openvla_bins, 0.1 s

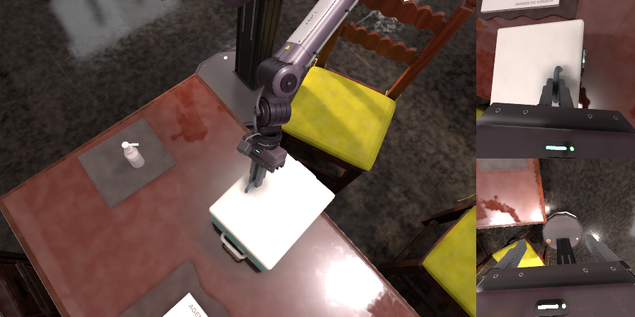R -234 -473 850, -3 36 93, -64 -73 26, 110. L 46 58 836, -15 79 59, -69 -51 51, 10. Camera 997, 3 -36 -93

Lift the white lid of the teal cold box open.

128 128 128 128 128 128 255 130 126 118 129 128 129 0
